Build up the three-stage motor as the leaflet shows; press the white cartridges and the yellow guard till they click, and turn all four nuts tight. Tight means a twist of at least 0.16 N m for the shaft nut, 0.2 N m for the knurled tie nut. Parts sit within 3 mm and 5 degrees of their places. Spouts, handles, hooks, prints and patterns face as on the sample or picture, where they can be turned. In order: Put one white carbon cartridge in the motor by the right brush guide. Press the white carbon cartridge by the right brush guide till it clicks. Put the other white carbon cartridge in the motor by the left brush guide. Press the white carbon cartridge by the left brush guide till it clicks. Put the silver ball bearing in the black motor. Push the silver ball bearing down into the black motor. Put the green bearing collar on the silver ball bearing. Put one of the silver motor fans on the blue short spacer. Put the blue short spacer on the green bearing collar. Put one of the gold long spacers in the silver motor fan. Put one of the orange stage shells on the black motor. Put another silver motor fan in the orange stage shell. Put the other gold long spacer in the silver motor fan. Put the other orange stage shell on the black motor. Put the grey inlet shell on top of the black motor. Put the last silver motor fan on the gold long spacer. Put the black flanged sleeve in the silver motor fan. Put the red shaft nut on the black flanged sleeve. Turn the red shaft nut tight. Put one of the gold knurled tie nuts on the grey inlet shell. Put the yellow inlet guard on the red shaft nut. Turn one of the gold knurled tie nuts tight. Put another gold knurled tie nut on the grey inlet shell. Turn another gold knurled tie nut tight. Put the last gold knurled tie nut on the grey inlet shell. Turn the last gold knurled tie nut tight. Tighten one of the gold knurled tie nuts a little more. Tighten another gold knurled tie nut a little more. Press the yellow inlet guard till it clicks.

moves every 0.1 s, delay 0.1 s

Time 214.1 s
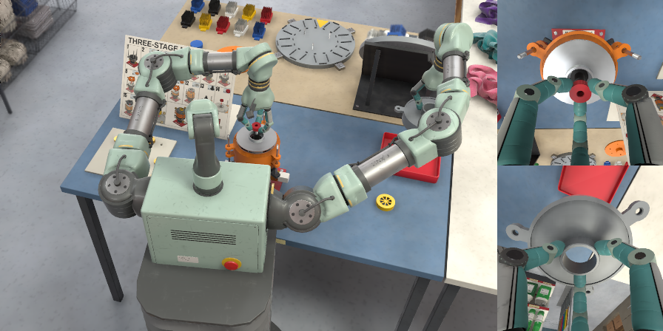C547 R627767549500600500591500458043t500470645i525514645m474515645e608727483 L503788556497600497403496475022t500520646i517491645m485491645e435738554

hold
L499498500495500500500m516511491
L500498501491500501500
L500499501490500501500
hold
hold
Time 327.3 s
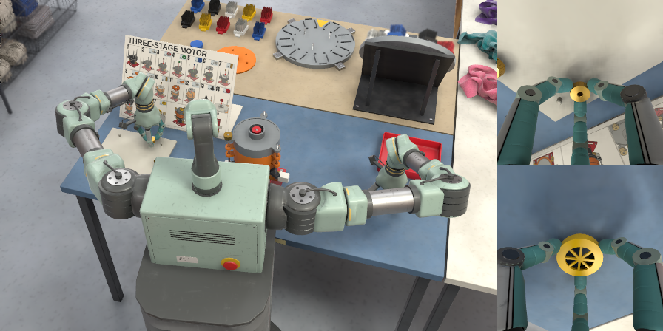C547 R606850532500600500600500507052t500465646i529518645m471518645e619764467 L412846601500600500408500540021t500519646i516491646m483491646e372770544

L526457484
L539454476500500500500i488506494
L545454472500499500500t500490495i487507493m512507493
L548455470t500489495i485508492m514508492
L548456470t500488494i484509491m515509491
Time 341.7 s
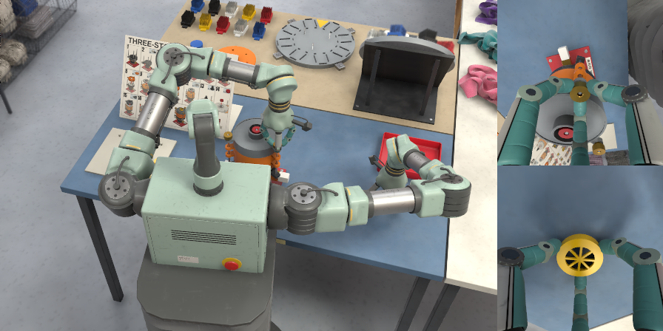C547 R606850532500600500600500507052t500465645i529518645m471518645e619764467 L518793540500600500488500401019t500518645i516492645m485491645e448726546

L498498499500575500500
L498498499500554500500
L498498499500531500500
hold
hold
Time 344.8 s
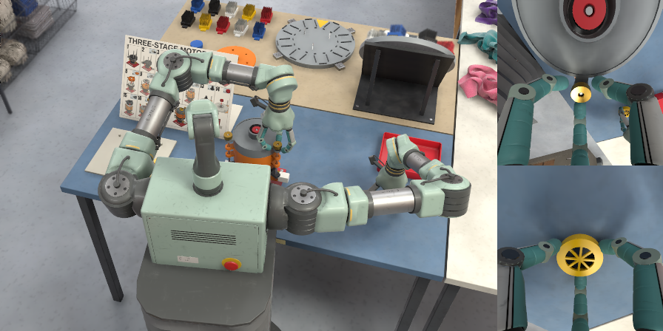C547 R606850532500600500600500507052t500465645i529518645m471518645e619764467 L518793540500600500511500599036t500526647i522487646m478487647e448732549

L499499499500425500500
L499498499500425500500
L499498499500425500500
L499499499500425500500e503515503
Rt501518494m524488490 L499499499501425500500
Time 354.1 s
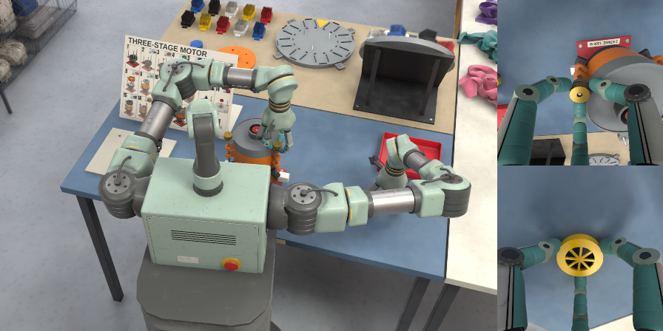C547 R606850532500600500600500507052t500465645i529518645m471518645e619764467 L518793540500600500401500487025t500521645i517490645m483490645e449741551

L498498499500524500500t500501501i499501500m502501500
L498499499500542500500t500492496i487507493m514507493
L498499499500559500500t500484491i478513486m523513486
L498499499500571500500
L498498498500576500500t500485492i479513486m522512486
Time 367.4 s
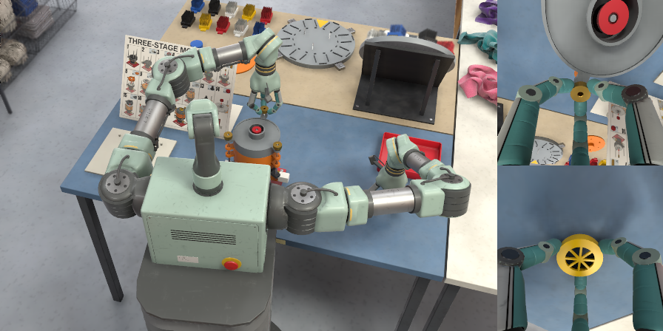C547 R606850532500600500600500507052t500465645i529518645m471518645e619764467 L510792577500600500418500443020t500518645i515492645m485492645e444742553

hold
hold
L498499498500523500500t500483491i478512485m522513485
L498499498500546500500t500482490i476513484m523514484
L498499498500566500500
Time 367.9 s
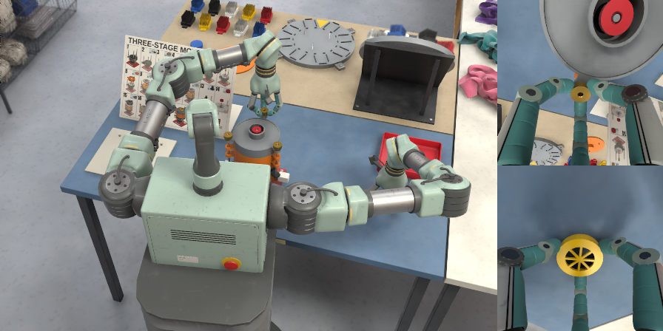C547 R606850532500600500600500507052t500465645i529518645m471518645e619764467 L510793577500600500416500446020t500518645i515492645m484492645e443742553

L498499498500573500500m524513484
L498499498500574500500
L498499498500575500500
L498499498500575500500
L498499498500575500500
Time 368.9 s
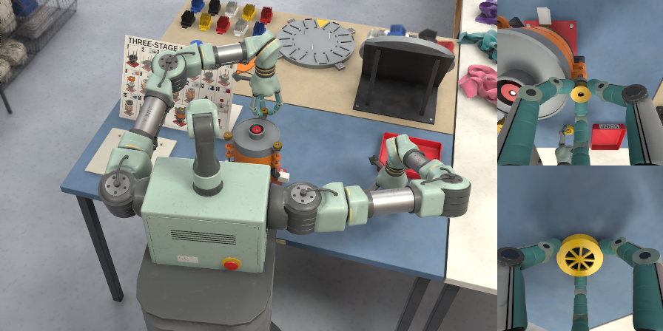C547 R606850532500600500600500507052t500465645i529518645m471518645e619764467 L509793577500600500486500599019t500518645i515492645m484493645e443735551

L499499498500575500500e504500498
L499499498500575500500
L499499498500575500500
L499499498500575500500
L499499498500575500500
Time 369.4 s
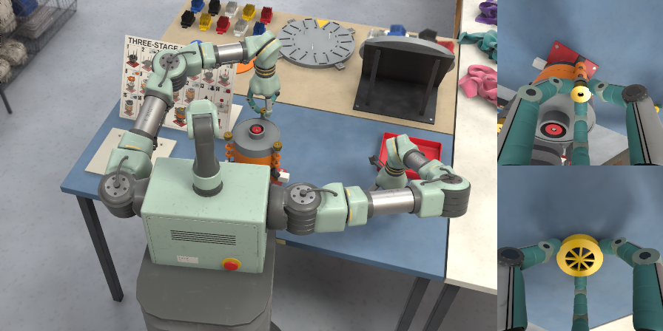C547 R606850532500600500600500507052t500465645i529518645m471518645e619765467 L509793577500600500584500554019t500518645i515492645m485492645e444733550

L499499498500575500500
L499499498500575500500
L499499498500575500500
L499498498500575500500
L499498498500575500500
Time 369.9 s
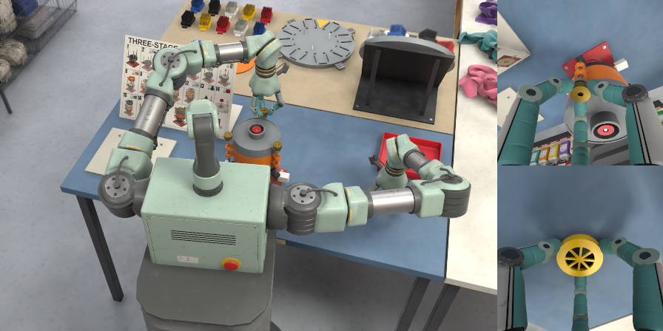C547 R606850532500600500600500507052t500465645i529518645m471518645e619765467 L509793577500600500593500464019t500518645i515492645m485492645e444732550

L499499498500575500500
L499499497500575500500
L499498497499575500500
L499498497499575500500
L499498497499571500500
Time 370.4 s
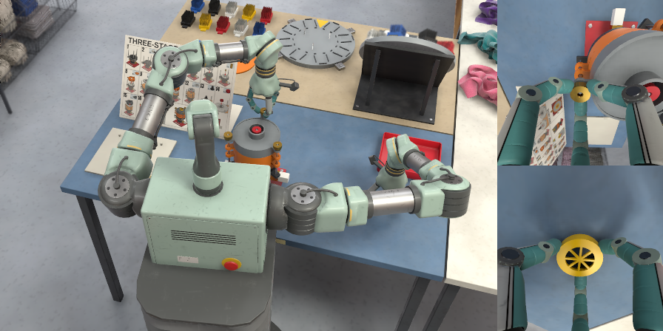C547 R606850532500600500600500507052t500465645i529518645m471518645e619765467 L509793577500600501516501401019t500518645i515491645m485492645e444730549

L498498497500552500500
Lt500483491i478515484
hold
hold
hold
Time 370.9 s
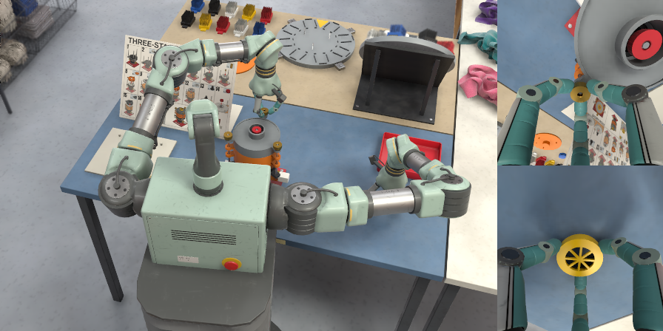C547 R607850532500600500600500507052t500465645i529518645m471518645e619765467 L510793577500600500452500413019t500518645i515492645m485492645e444729549

hold
L498499497500498500500t500491496i488508493m513507493
L498499497500492500500t500501500i499500500m501500500
L498499498500473500500t500502500i501499500m499499500
Rt501517494i472486487m524489490 L499499498500451500500t500503500i502499500m498499500
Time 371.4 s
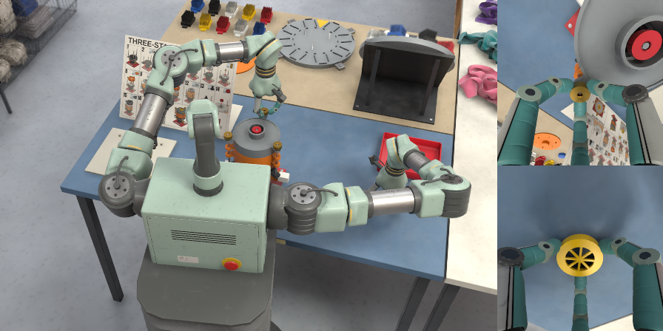C547 R606850532500600500600500507052t500465645i529518645m471518645e619765467 L509793577500600501454500411022t500519645i516491646m484490646e444729549

L499499498500434500500t500503500i502499500m497500500e503508502
L499499499500427499500t500502500
L498499499500425499500m499501499
L498499499500425499500
L498498499500425500500i502499500m498499500
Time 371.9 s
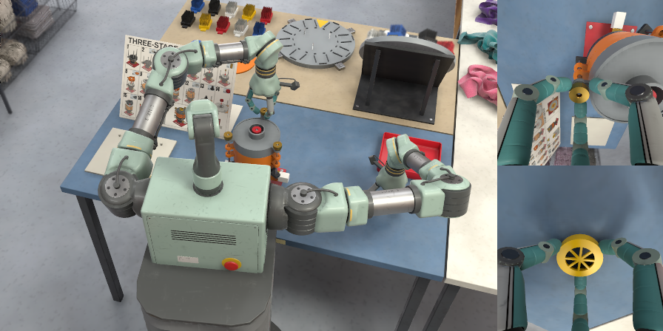C547 R606850532500600500600500507052t500465645i529518645m471518645e619764467 L510793577500600500541500409027t500522645i519490646m481490646e444731549

L498498499500425500500
L498499499500424500500
L499499499500424500500t500502501i502499500m499499500
L499499499500424500500t500503502i502498501m499498501
L499499499501425500500m499498501
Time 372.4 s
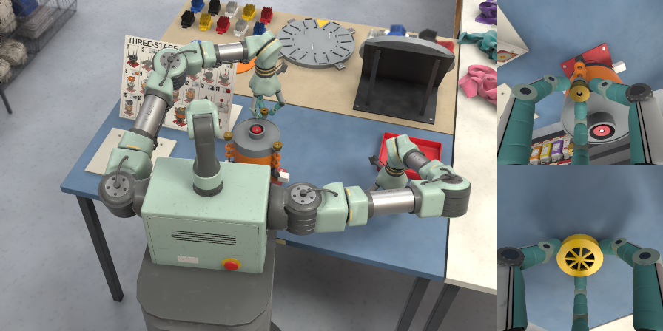C547 R606850532500600500600500507052t500465645i529518645m471518645e619764467 L509793577500600500600500501032t500523646i521488646m479488646e444732550

L498499498501425500500t500502501
L498499498501425500500
L498498498500425500500t500501500m499500500
L499498499500425500500e504510502
L499498499500425499500
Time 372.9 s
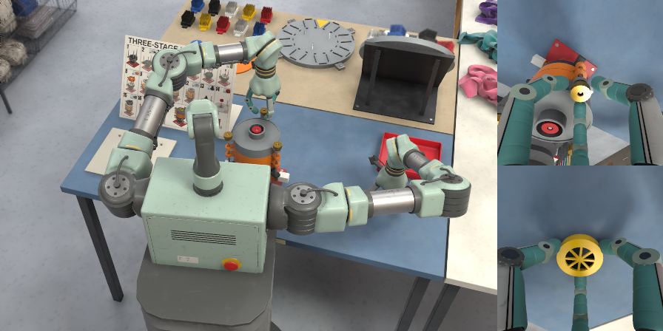C547 R606850532500600500600500507052t500465645i529518645m471518645e619764467 L509793577500600500558500581035t500525647i522487647m478487647e444733550

L499499499500425499500
L498499499500424500500
L498499499500424500500
L499499498500424500500
L499499498500425500500
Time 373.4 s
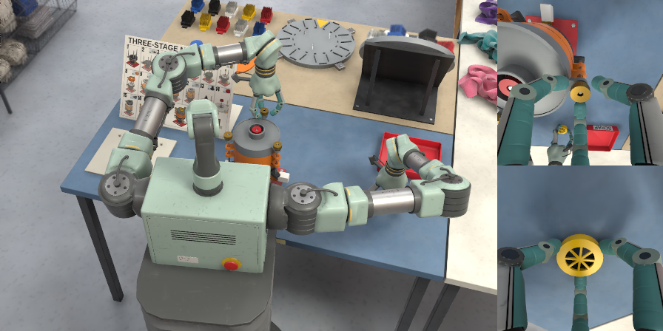C547 R606850532500600500600500507052t500465645i529518645m471518645e619764467 L509793577500600500458500591035t500526647i522487647m478487647e443736551

L499499498500425500500
L498499499500425500500
L498499499500425500500
L498499499500425500500
L499499499500425500500
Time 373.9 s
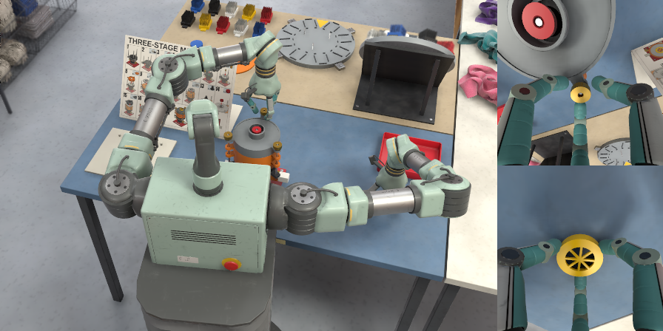C547 R606850532500600500600500507052t500465645i529518645m471518645e619764467 L509793577500600500400500510035t500526647i522487647m478487647e443739552

Rt501517495i473484487 L499499499500429500500e505513502
L499498498500448500500
hold
L498499498501489500500
hold
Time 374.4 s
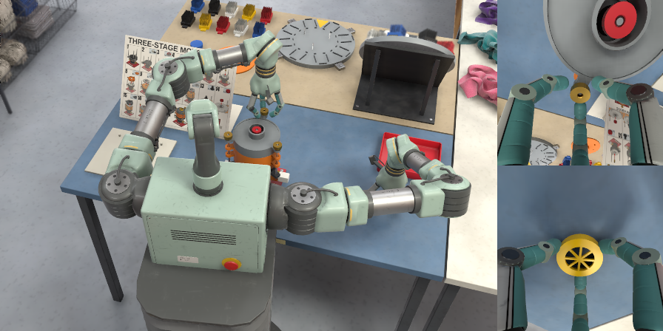C547 R606850532500600500600500507052t500465646i529517645m471518645e619764467 L509793577500600500421500438035t500526647i522487647m478487647e443742553

Rt501517494i474486488m523490490
hold
hold
Rt501517495i472485487 L499498499500501500500t500491500i493504500m507504500
Rt501517494m524490490 L499498499500502500500t500497499i497502499m503501499
L499498499500504500500t500490497i488507495m512507495
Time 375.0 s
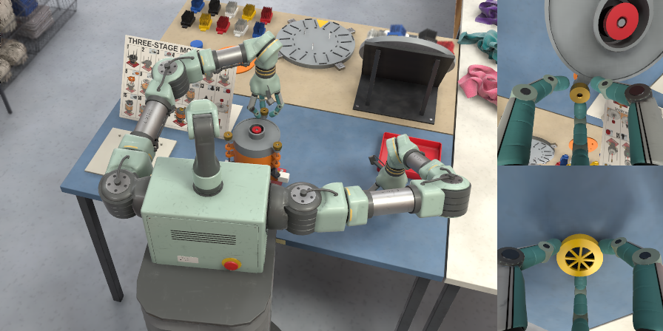C547 R606850532500600500600500507052t500465645i529518645m471518645e619764467 L509793577500600500422500438027t500521647i519489647m481489647e443742553

L499499499500506500500t500495500i495503500m504502500
L499499499500514500500t500497501i500500501m498499501
L498499498500524500500t500497498i495503497m506503497
L498500499500542500500t500488493i484510490m518509490
L498499499500559500500t500481488i475515482m527515482
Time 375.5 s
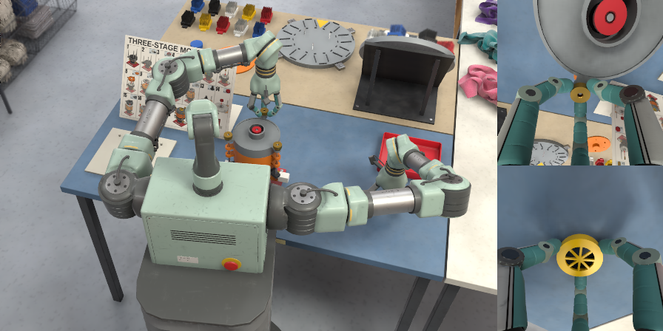C547 R606850532500600500600500507052t500465645i529518645m471518645e619764467 L509793577500600500412500453022t500518646i515491646m482490646e444742553

L499498499500571500500i477514484m526514483
L499498499500576500500t500482490
L499498499500578500500m524513484
L499498499500578500500
L499498498500579500500
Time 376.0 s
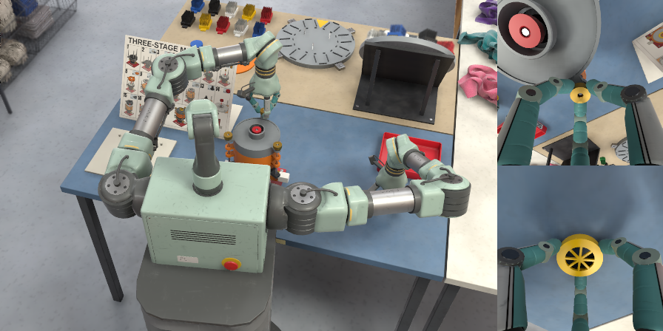C547 R606850532500600500600500507052t500465645i529518645m471518645e619764467 L509793577500600500411500546019t500517645i515492645m484491645e443738552

L499498498500579500500
L499498498500579500500
L499498498500578500500
L499498498500578500500
L499498498500578500500
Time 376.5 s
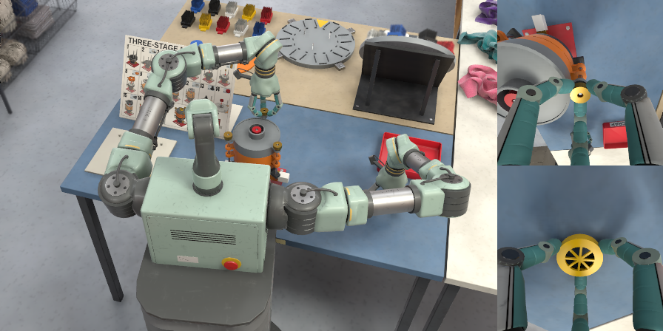C547 R606850532500600500600500507052t500465645i529518645m471518645e619764467 L509793577500600500500500600019t500517645i515492645m484491645e443735551

L499498498500579500500
L499498497500579500500
L499498497500579500500e504500499
L499498497500578500500
L499498497500578500500
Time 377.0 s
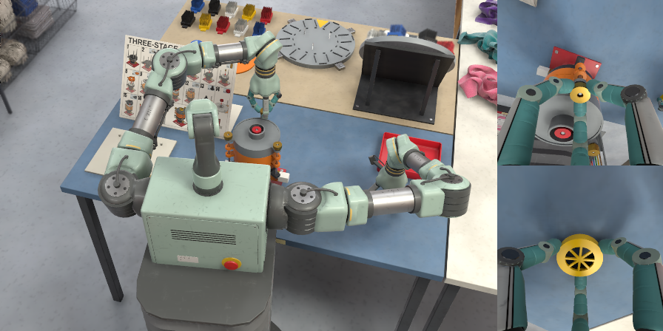C547 R606850532500600500600500507052t500465645i529518645m471518645e619764467 L509793577500600500589500546019t500517645i515492645m484491645e444733550

L499498497500578500500i476512484
L499498497500579500500
L498498497500579500500
Rt501517494i472486487m523489490 L498498497500579500500
L498498497500579500500
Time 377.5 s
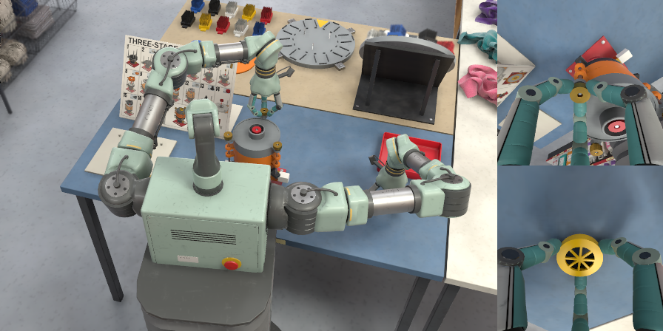C547 R606850532500600500600500507052t500465645i529518645m471518645e619764467 L510793577500600500582500442019t500517645i515491645m484491645e444731550

L498498498500578501500
L498498498500578501500
Rt501517494i472484486 L498498498500578501500
L498498498500575500500
L498498498500555500500
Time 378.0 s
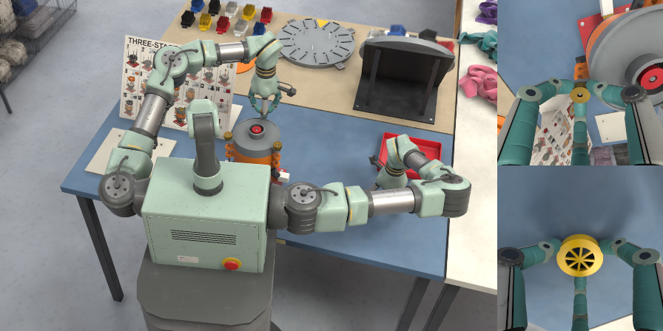C547 R606850532500600500600500507052t500465645i528518645m470518645e619764467 L510793577500600500487500401019t500517645i515491645m484491645e444730549

hold
hold
hold
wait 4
Lt500483491m525512484
L498497498
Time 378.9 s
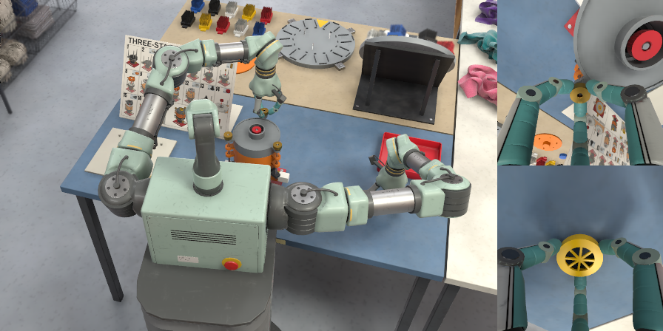C547 R606850532500600500600500507052t500465645i528518645m470518645e619764467 L510793577500600500452500412019t500517645i515491645m484491645e444730549

hold
hold
L498498498500498500500t500491496i487507493m513507493
L498498498500493500500t500501500i499500500m500501500
L498498498500474500500t500502500i501499500m499499500
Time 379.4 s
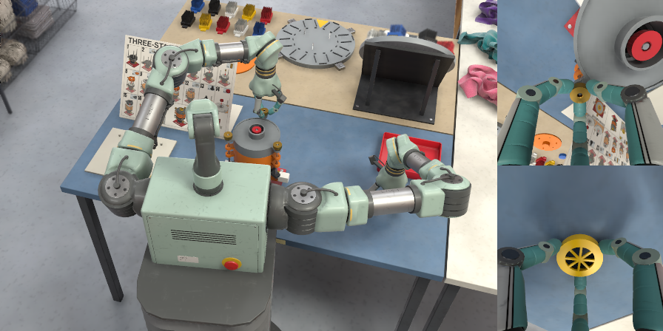C547 R606850532500600500600500507052t500465645i528518645m470518645e619764467 L510793577500600500452500412020t500517645i515491645m484490645e444729549

L498498498500452500500t500503500i502499500m498499500
L498498498500435500500t500503500i502498500m497499500e502508502
L498499499500427499500
L498499499500425499500i500499499
L498499499500425500500m500500499
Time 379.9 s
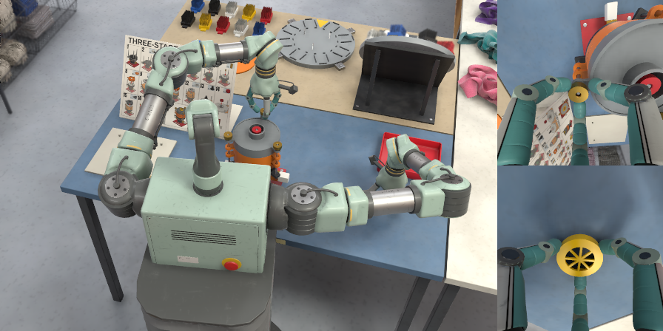C547 R606850532500600500600500507052t500465645i528518645m470518645e619764467 L509793577500600500522500402028t500521645i519489646m480488646e444731549

L498499499500425500500
L499499499500425500500
L499499499501425500500
L498499498501425500500
L498499498500425500500
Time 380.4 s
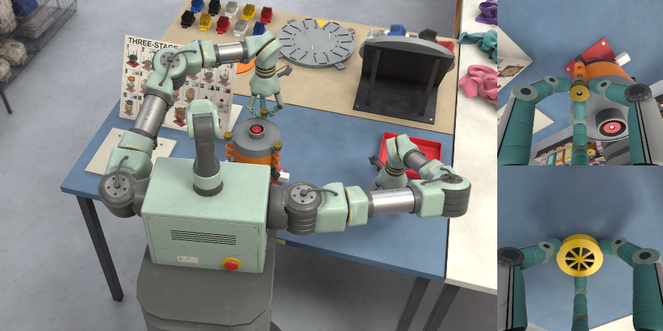C547 R606850532500600500600500507052t500465645i528518645m470518645e619764467 L509793577500600500595500470028t500521645i519489645m481488645e444732550

L498499498500425500500
L499498499500424500500t500501500i501499501m499500501
L499498499501424500500
Rt501517495i473484487m524490491 L499498499501424500500
L498499499501425500500t500502501i502499501m499499501
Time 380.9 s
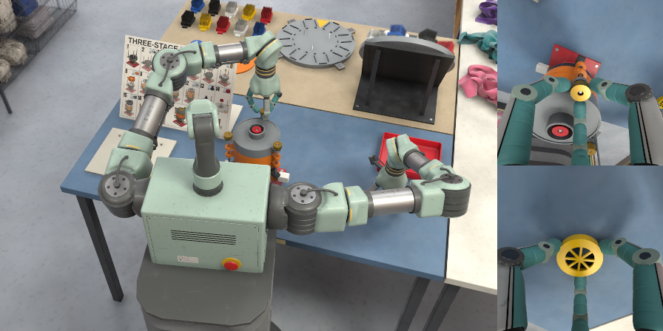C547 R606850532500600500600500507052t500465645i528518645m470518645e619764467 L509793577500600500574500568030t500522645i520488646m480488645e444733550

L498499499500425499500t500503501m499499501
L498499499500425499500i502499501m498499501
L499499499500425499500e502511503
Rt501517494i474486488 L499499498500425500500
L499499498500425500500i501500500
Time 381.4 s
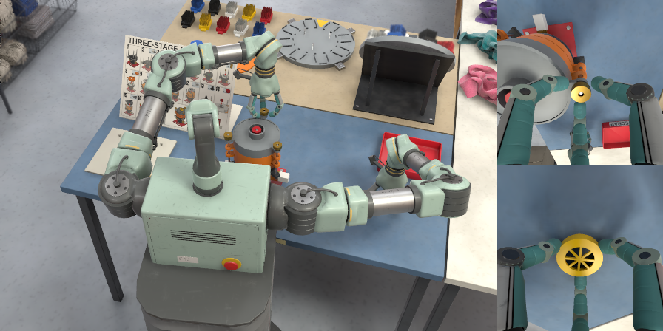C547 R606850532500600500600500507052t500465646i529517645m471518645e619764467 L509793577500600500468500595034t500525646i521487647m478487647e443736551

L499498498500425500500
Rt501517494i473485487m523490491 L499499498500425500500
L498499499500425500500
L498499499500424500500
L499499499500425500500
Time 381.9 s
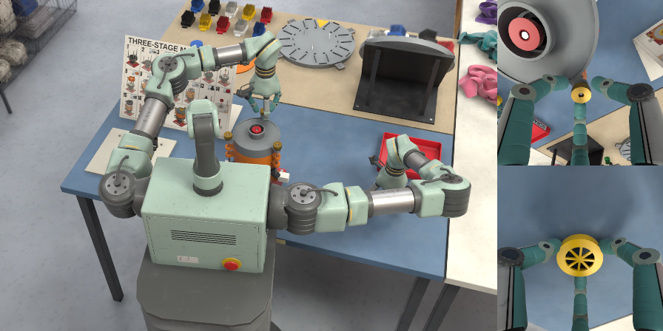C547 R606850532500600500600500507052t500465645i529518645m471518645e619764467 L509793577500600500405500530035t500525646i522487647m478487647e443738552

L499498499500424500500
L499499499500429500500
L498498498500448500500
L498499498501471500500
hold
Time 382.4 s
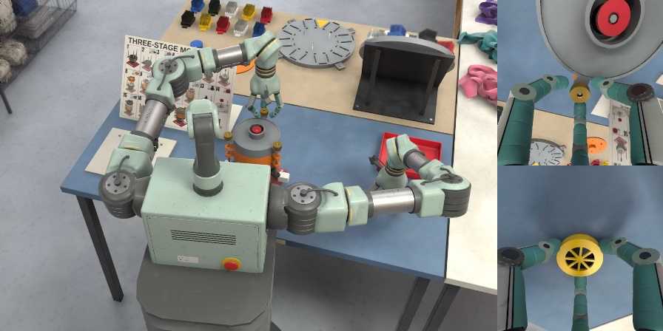C547 R606850532500600500600500507052t500465645i529518645m471518645e619764467 L509793577500600500419500441035t500525646i522487647m478487647e443741553

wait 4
L499499499
hold
hold
L499499499500501499500t500497500i496502500m504502500
L499499499500502499500t500490500i491505500m509505500
L499499499500503500500t500495498i493504497m507504497
L499499499500506500500t500499501i498501500m502501500
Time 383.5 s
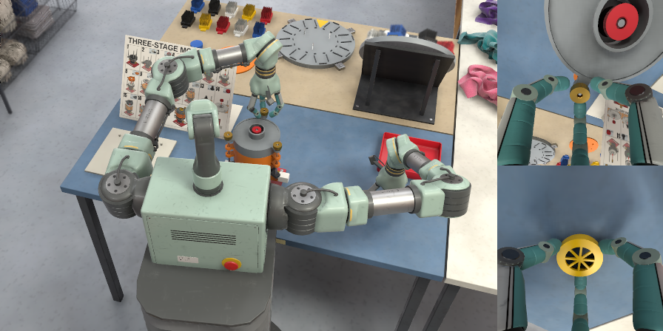C547 R606850532500600500600500507052t500465645i529518645m471518645e619764467 L509793577500600500422500438028t500522646i519489647m481489647e443741553

L499499498500514500500t500499500i497502499m504502499
L498498498500524500500t500489496i486508493m515508493
L498498498500542500500t500483492i479512488m521512488
L498499498500559500500t500487494i484510491m518510490e504498499
L498498499500571500500t500486493i482512489m521511488
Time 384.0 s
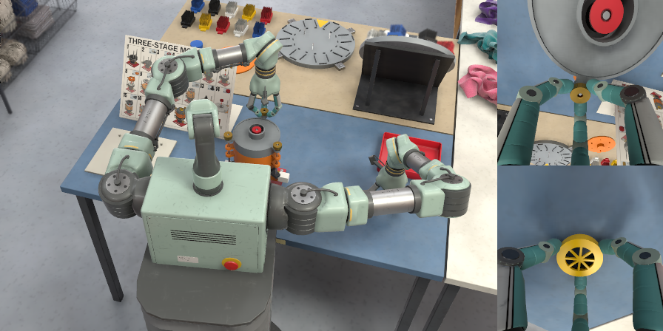C547 R606850532500600500600500507052t500465645i529518645m471518645e619764467 L509793577500600500406500466020t500517646i514491646m483491646e443740553

L498498499500576500500
L499498499500578500500t500485493i481512488m522511487
L499498498500578500500t500483491i479513486m525512485
L499498498500579500500t500481490i476515484m527514483
L499498498500579500500t500480489i475515483m528514482
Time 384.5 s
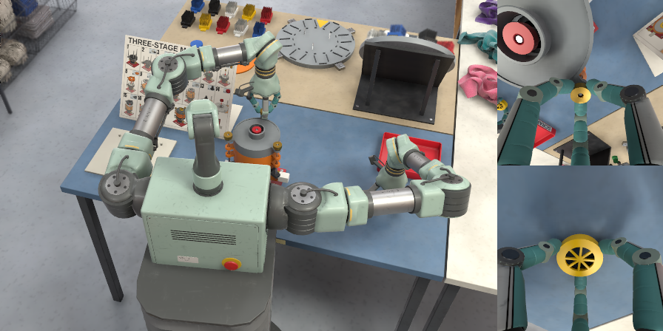C547 R606850532500600500600500507052t500465645i529518645m471518645e619764467 L509793577500600500424500564019t500518646i514491646m484492646e443737552

L499498498500579500500
L499498498500578500500
L499498498500578500500
L499498498500578500500
L499498498500579500500
